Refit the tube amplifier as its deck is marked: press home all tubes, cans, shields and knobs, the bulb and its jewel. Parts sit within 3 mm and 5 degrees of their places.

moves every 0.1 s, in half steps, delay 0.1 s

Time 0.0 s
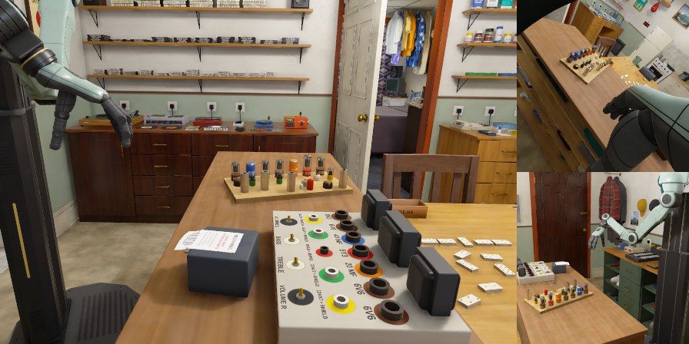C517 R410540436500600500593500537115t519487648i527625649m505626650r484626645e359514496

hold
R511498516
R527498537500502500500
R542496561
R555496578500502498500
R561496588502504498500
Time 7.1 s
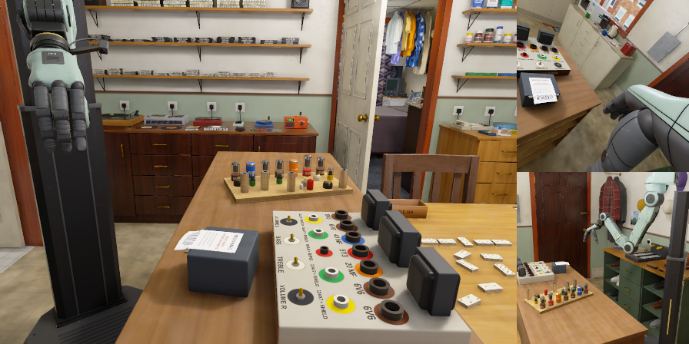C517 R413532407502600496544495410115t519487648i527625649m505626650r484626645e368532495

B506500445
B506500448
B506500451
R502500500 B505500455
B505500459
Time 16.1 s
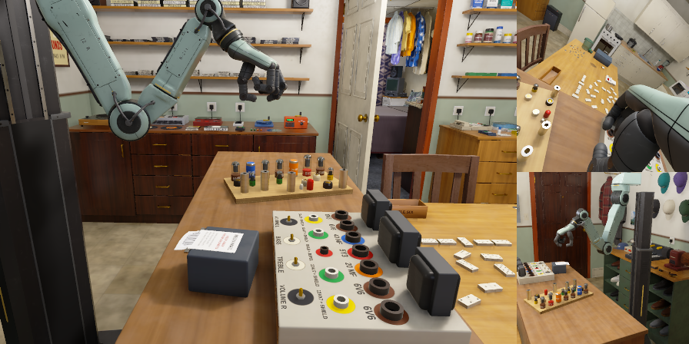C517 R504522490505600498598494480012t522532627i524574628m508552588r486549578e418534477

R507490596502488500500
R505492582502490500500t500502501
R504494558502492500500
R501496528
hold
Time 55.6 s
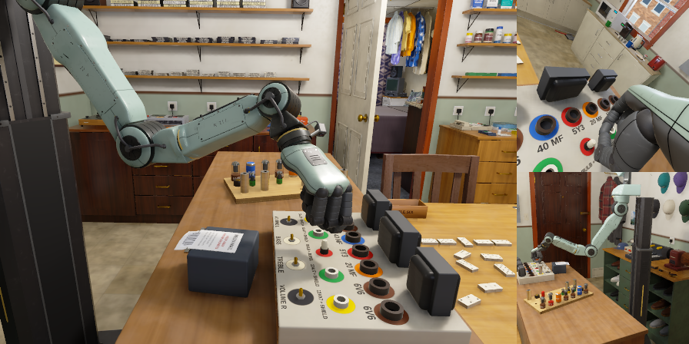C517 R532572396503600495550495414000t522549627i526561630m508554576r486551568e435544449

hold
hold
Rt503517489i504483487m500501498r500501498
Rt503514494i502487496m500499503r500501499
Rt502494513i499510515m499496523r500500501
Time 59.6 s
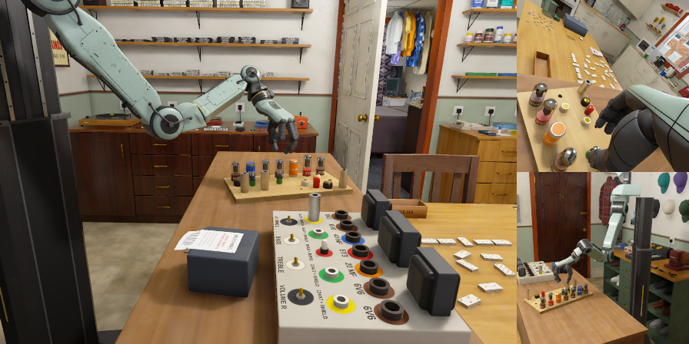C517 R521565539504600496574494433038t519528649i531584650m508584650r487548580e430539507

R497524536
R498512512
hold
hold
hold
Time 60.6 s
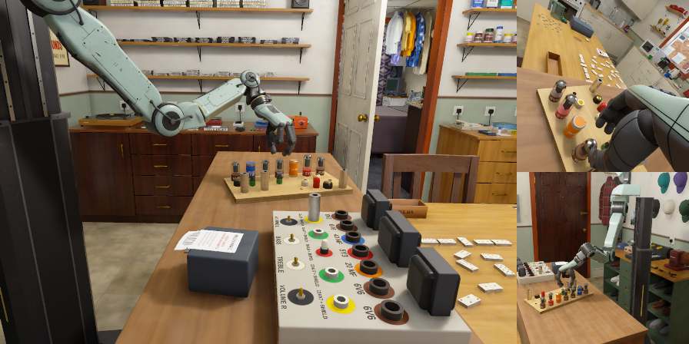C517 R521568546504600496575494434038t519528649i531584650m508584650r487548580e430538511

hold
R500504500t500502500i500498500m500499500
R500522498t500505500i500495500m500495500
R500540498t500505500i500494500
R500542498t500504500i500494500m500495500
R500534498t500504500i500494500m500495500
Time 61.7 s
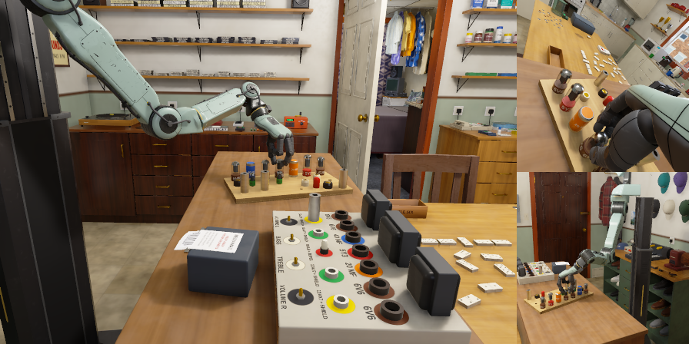C517 R521578545504600496575494434023t519532649i531574650m508575650r487548580e428540509

Rt501516496i499493498m500495498r500500496
Ri499492498
Rm499494498r500500496
Rt502513497
Rr500500497
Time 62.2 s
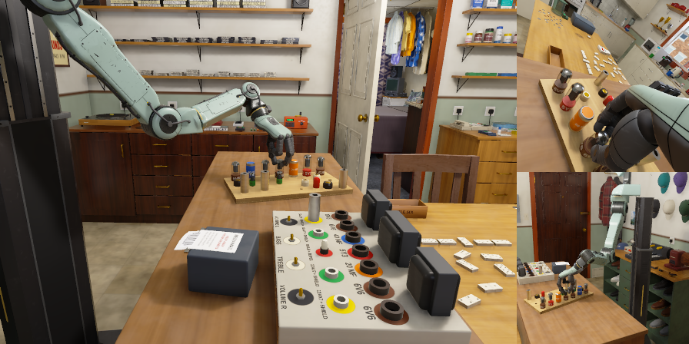C517 R521578545504600496575494434020t519535648i531574650m508575650r487548575e428540509

Rr500501497
hold
R498500500r500501497
hold
Rr500501497
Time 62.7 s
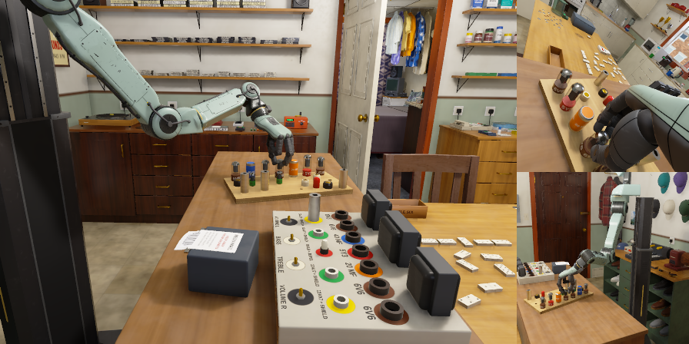C517 R521578545504600496575494434020t519535648i531574650m508575649r487549571e428540509

hold
hold
R500476500r500502499
R502450494
R507432472
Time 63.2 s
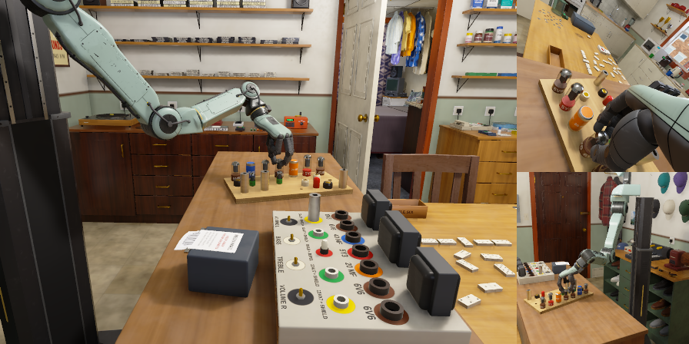C517 R520576545504600496575494434020t519535648i531574650m507575649r487551568e428539509

R512428446500502502500
R519438423500504502500
R523452411500504500500
R523466405500504500500
R523472405498504500500
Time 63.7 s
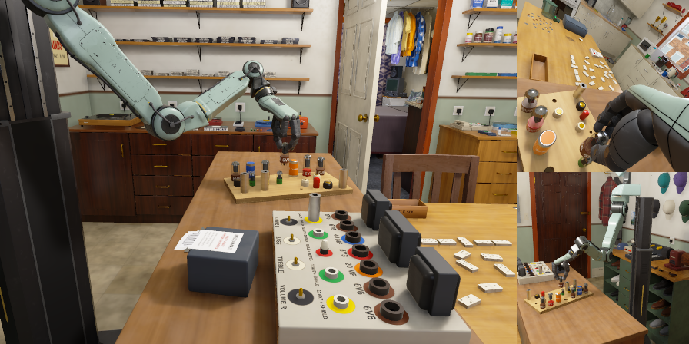C517 R524559529504600497574495433020t519535648i531574650m507575649r487552567e432540504

R523478403498504500500
R525482401
R525486399500502500500
R525488397500504500500
R525492397498504500500
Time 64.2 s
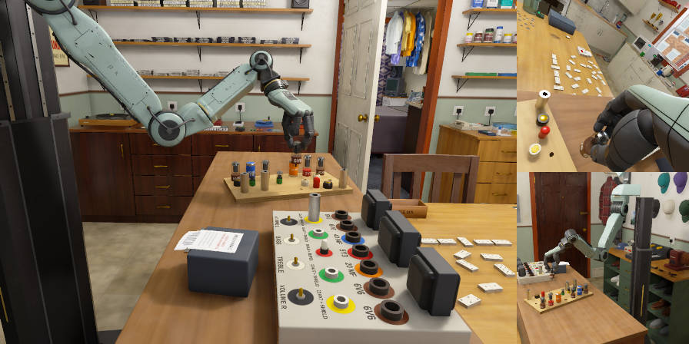C517 R531554502504600497572495431020t519535648i531574650m507575649r487552567e436541492

R525494399498504500500
R525496401500504498500
R525498399500504498500
R525502399498504500500i498491497
R525502399498504500500
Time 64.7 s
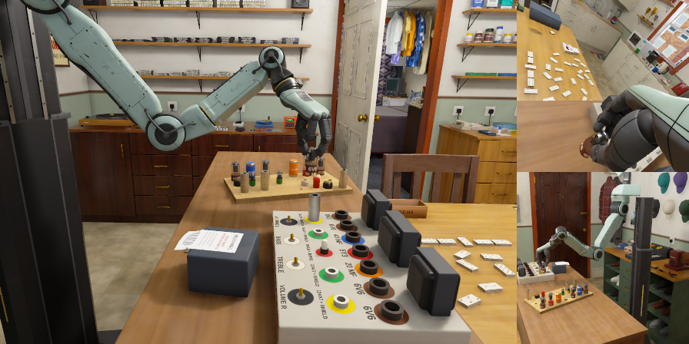C517 R538552474504600497570495428020t519535648i531574650m507575649r487552567e440541480

R525504399
R523506399500504498500
R523508399500504498500
R525512401498504498500
R523518403498504498500
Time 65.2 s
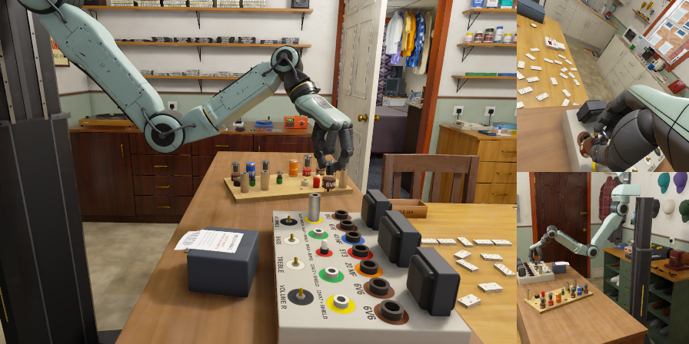C517 R545554446503600497567496426020t519535648i531574650m507574649r487552567e444539468

R521522411500504500500
R518526433
R511528458498502498500
R503516482
R500504498
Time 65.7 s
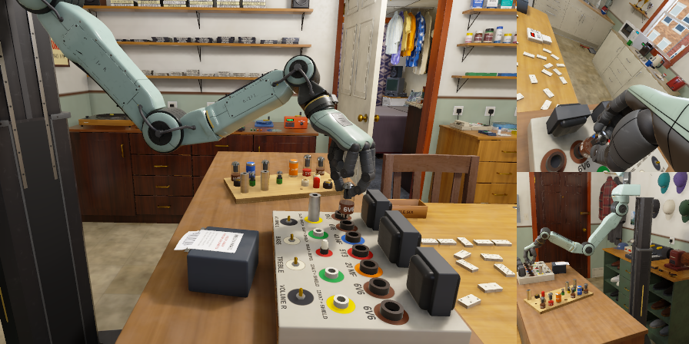C517 R550561425503600496565496424020t519535648i531574650m507574649r487552567e446537459

hold
hold
hold
hold
hold
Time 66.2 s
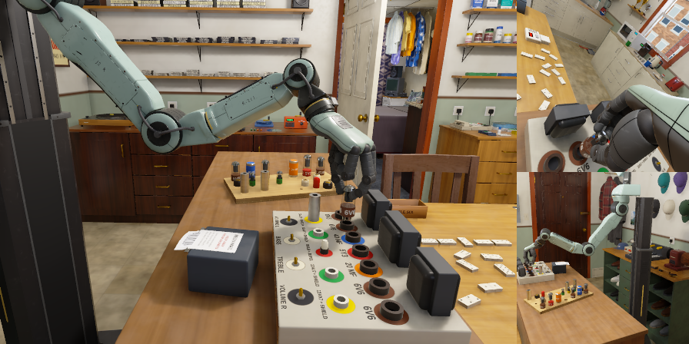C517 R550561424503600496565495424020t519535648i531574650m507574649r487552567e446537459

R502500502
hold
hold
hold
R500502502
R500508502
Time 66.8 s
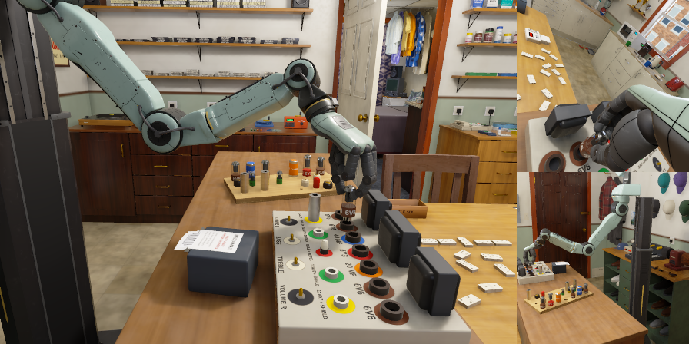C517 R550561424503600496565495424020t519535648i531574650m507574649r487552567e446537459

R500514502
R500518498
R500518496
R500514496
hold
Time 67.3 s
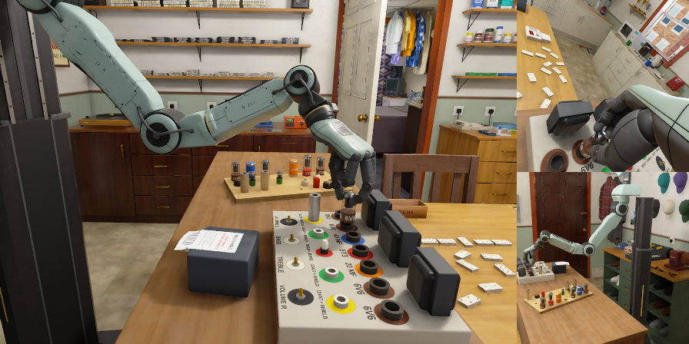C517 R551565424503600496565495424020t519535648i531574650m507574649r487552567e445538459

hold
R500508500t503518495i498490497m500494497r500499501
R500516498t504529490i497484495m500488495
R498526498t505536486i497481493m500485493
R498534500i497480492
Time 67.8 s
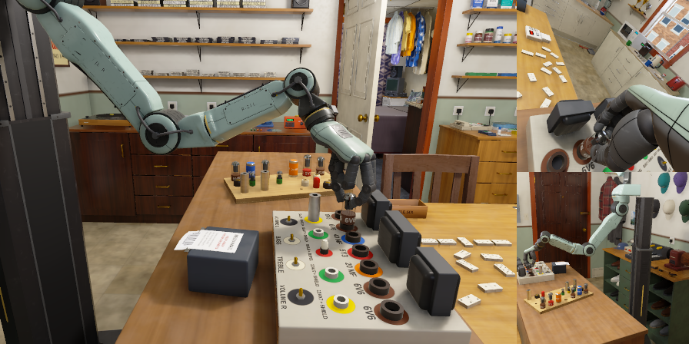C517 R551566424504600496565494424019t519535648i531574650m508574649r487551568e445538459

R500534498t504536486i497481493m499484493
R502532498
R502522498
R500512498
R500508498
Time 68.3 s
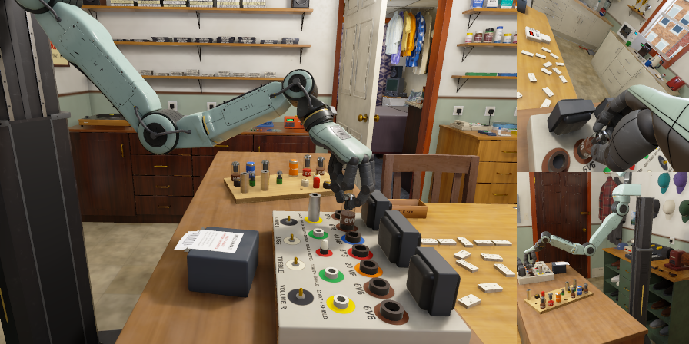C517 R550566425504600496565494424018t519536648i532573650m507573649r487551568e445538459

R500504498
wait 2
R500502498t502519494i498490497m500492497
R500500498t500501500i500500501m500499500
R500498498t500499500i500501500m500501500
R500492498
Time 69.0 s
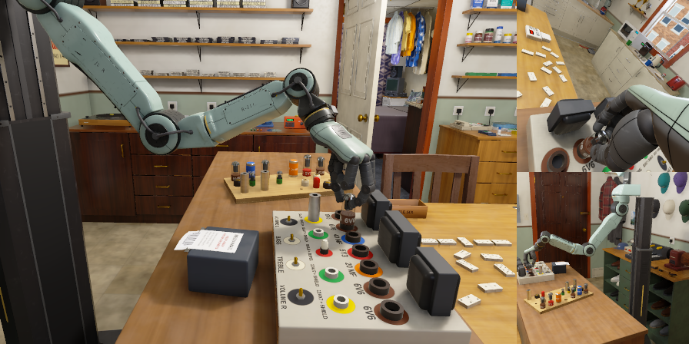C517 R550566424503600496565495424021t519534649i533574651m507574649r487551568e445538459

R502474500t500500499i500501499m500501499
R500452506m500501500
R489446534500496500500t500497500i500505500m500505500
R476456565500494500500t500493501i499510500m500509501r500498505
R469472585500492500500t500494501r500497508
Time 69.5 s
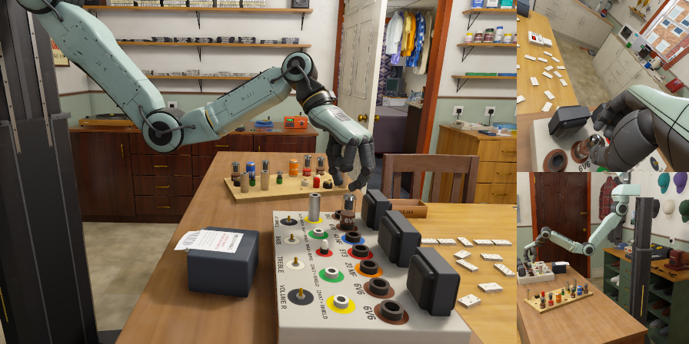C517 R549556429504600496566494425027t519532648i533578650m507578649r487551568e446537460

R465486593500490502500i499505500r500498508
R465494595500492502500i499501500m501502500r500500506
R465500597502492502500r500500504
R465502597502492502500
R465504595500492502500
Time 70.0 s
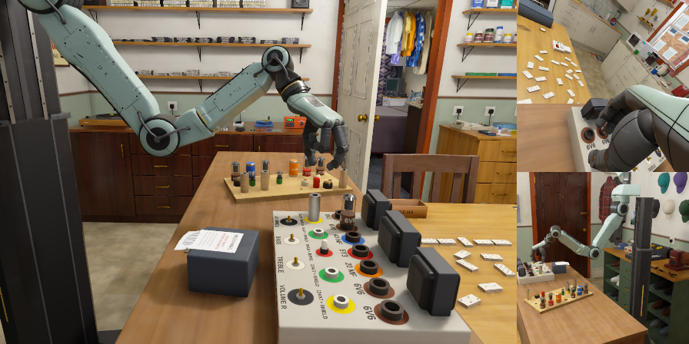C517 R539553455504600496572495431039t519527649i531585650m508585650r487548579e440542470

R465506597500492500500
R465506599500492500500
R465506597502492502500
R465508595502494502500
R465510595500494502500
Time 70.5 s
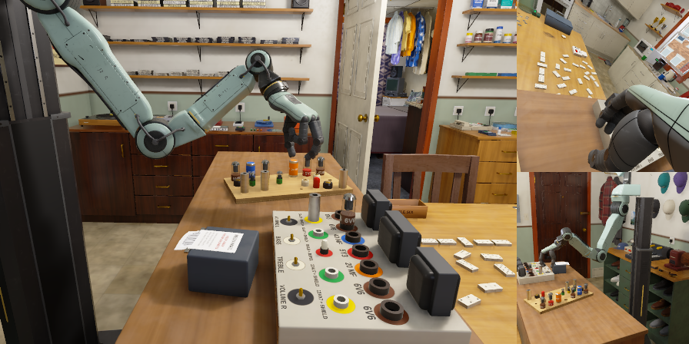C517 R530554482505600496577494436039t519527649i531585650m508585650r487548579e432546480

R465512595500492502500
R465512595502492500500
R465512593502492500500
R465514593500492502500
R467516595500492502500
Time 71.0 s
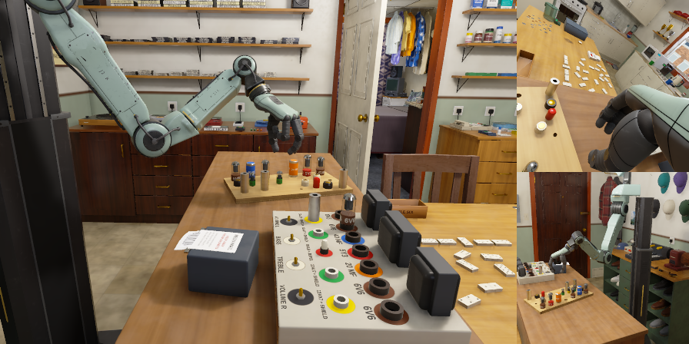C517 R520558508505600497581494441039t519527649i531585650m508585650r487548579e426548490

R467516595502492500500
R467520593502492500500
R467524589500492502500
R469526583500492502500
R476530565502492500500
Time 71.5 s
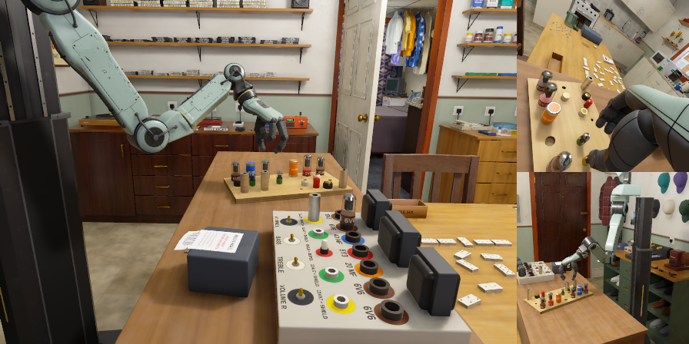C517 R511563534504600496585494448039t519527649i531585650m508585650r487548579e421547499

R485530543
R493518518
R498506504
hold
R500500500
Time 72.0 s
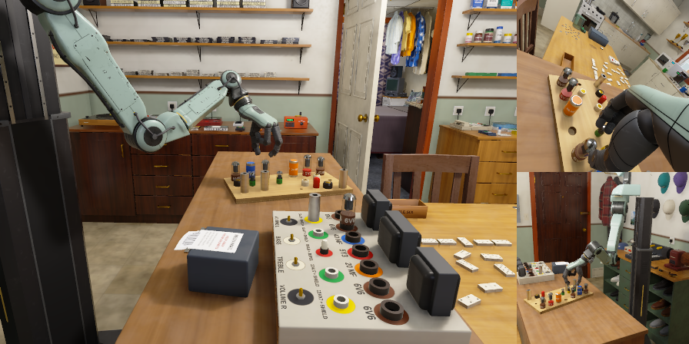C517 R508569542505600497586495450039t519527649i531585650m508585650r487548579e418548502

hold
hold
R500498498
R500498496
hold
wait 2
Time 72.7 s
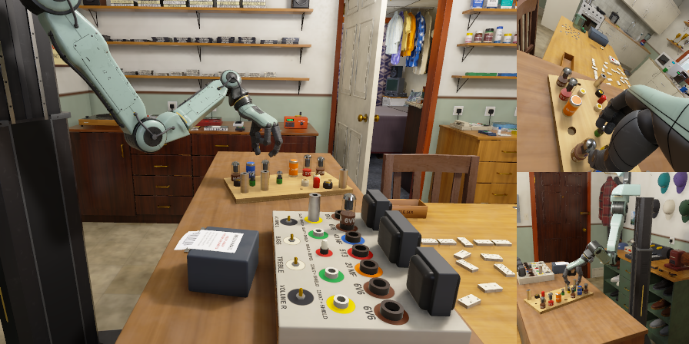C517 R508568542505600497586495450039t519527649i531585650m508585650r487548579e418548502

R500522500t500505500i500497500m500497500
R502544500t500506500i500495500m500495500
R500544500t500506500i500495500
R500534500t500505500i500495500m500495500
R500520500t500505500i500495500m500495500
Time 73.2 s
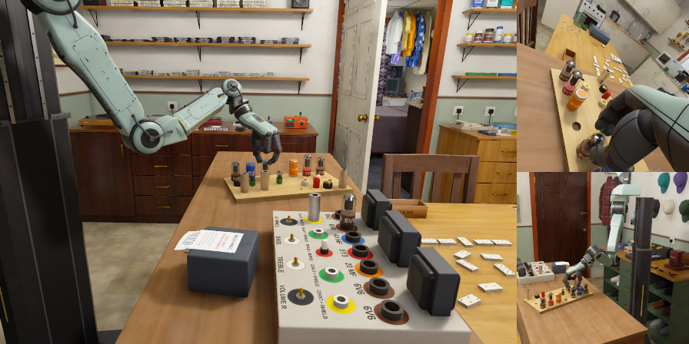C517 R508576542504600497586495450028t519533649i531580650m508580650r487548579e417549500

R500510500t500505500i500495500m500495500
Rt500499500i499500500m500495500
Rt501504499i500498500m500499500
Rt501510498i499496499m500498499r500500498
Rt501513496i499494498m500497498r500500496
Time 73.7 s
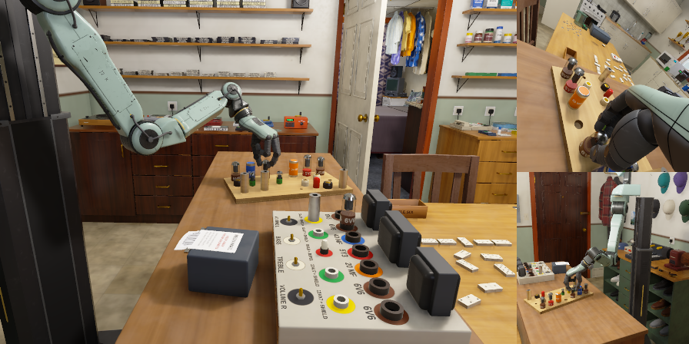C517 R508578542505600497586495450022t519535649i531577650m508575650r487548579e416549500

Rt501512497
Rt501512497i499494498m499496498r500500496
Ri499493498r500500497
Rr500500497
R500496500m500495498r500501497
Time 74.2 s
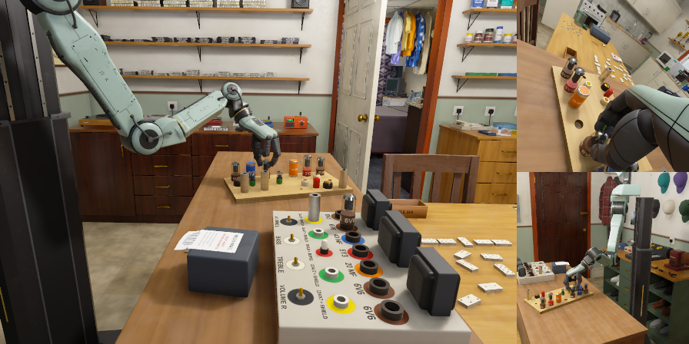C517 R508578542504600497586495450021t519536649i531577650m508576649r487548573e416549500

R500476498r500501497
R502450492t501513496r500501497
R509434468500502500500r500501497
R514432442500504500500i499492498r500501498
R517440423500506500500t501513496r500502499
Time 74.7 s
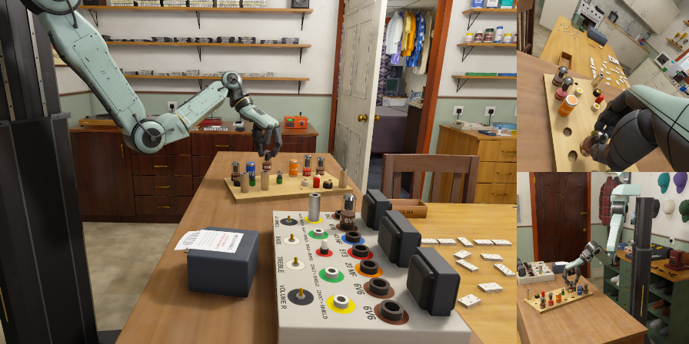C517 R509567537505600498586495449020t519537648i531577650m508575649r487550568e418548500

R519450413500506500500r500502499
R521460409498506500500
R523466405498506502500
R525470403498506500500
R525474401498506500500
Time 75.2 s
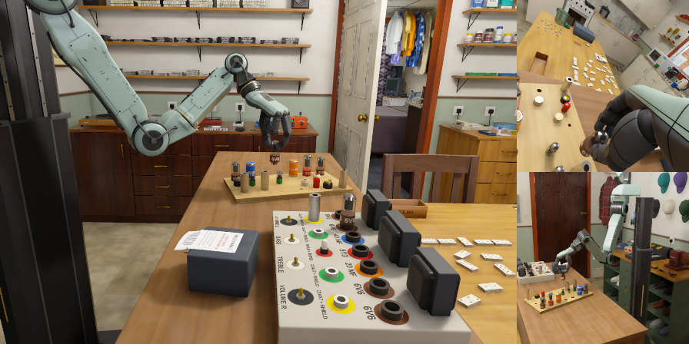C517 R515555512504600498583495444020t519537648i531577650m508575649r487552567e423548493

R523478401500506500500
R523478401500506500500
R523480401498506500500
R523482401498506500500
R525484399498506498500
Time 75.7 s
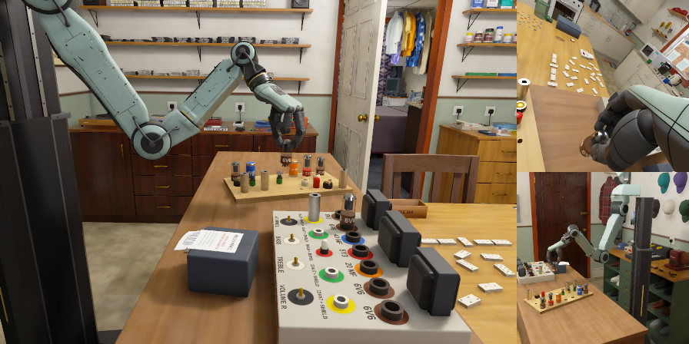C517 R521549485504600497580495440020t519537648i531577650m508575649r487552567e428548483

R525486399500506498500
R523488399500506500500
R523488399498506500500
R525490401498506498500
R525492401500506498500
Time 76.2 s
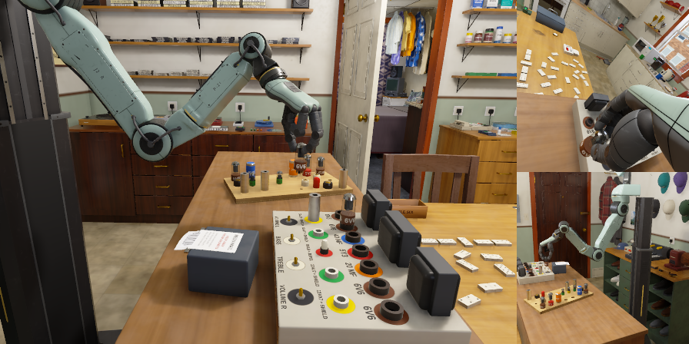C517 R528545456503600497576495436020t519537648i531577650m508575649r487552567e434546472

R523494399500506500500
R523496399498506500500
R525496399498506498500
R523498399498506498500
R523500399500506498500
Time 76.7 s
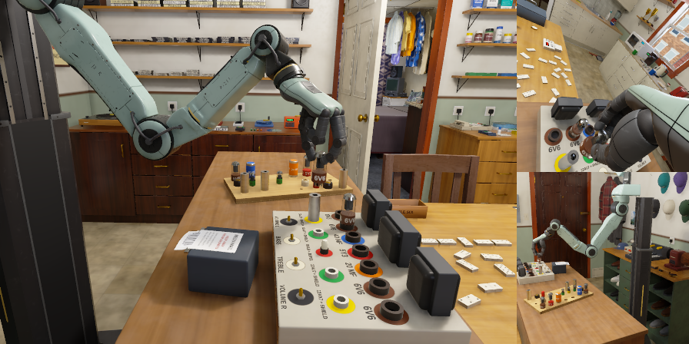C517 R535544428503600497573495432020t519537648i531577650m508575649r487552567e440542460

R525502399500506498500
R525504401498506498500
R525508401498506500500
R523512401498506500500
R523514401498506498500
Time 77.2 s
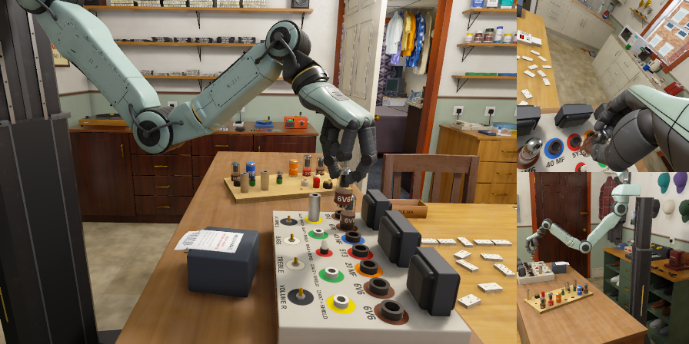C517 R542546400502600497569496428020t519537648i531577650m508575649r487552567e446535447

R523520401500506498500
R525526403500506498500
R523536411498508498500
R519546423498508498500
R512548450
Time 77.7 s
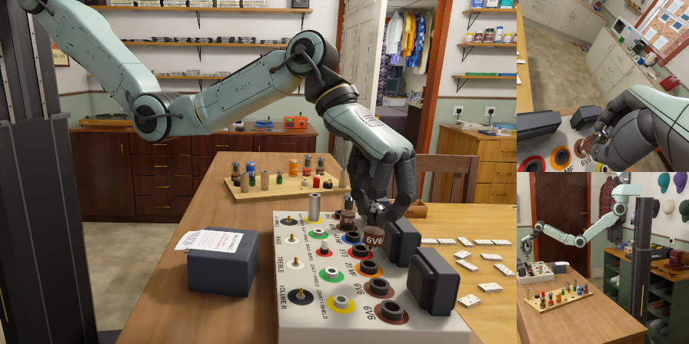C517 R548554374502600497564496423020t519537648i531577650m508575649r487552567e450525434

R507544476
R504528494
hold
hold
hold
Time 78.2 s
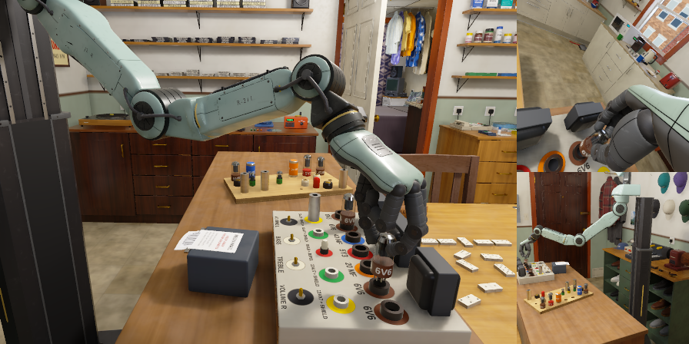C517 R549561368503600496563495423020t519537648i531577650m508575649r487552567e451523431

hold
hold
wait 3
R500504502
R500510504
R500516502
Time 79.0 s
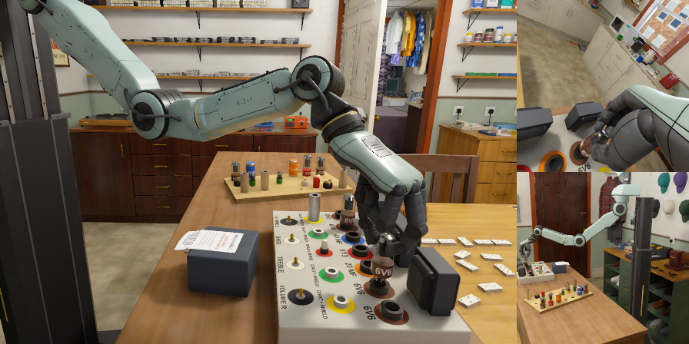C517 R549562369503600496563495423020t519537648i531577650m508575649r487552567e451524431

R500518500
R498516498
R498512498
R498506498
hold
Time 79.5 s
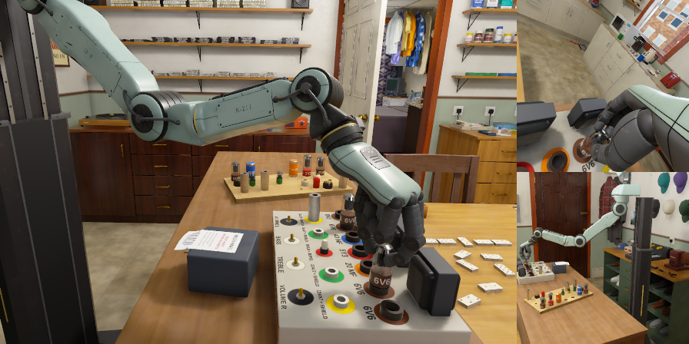C517 R549566369503600496563495423020t519537648i531577650m508575649r487552567e450525431

hold
hold
R500510500t502522494i498487496m500490497r500499501
R500518500t504534487i497481493m499485493
R500526500t504535486i497480493m499484493
R500534500t504535486
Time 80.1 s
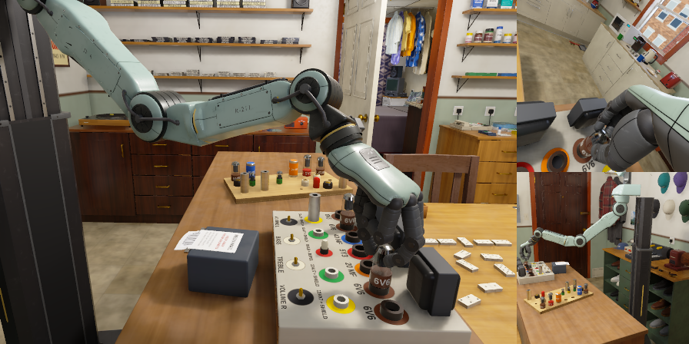C517 R549566368504600496563494423019t519537648i531576650m508575649r487551568e450525431

R500534498r500501499
Rt505536485i497482494
R500524498
R500514498
R500508498
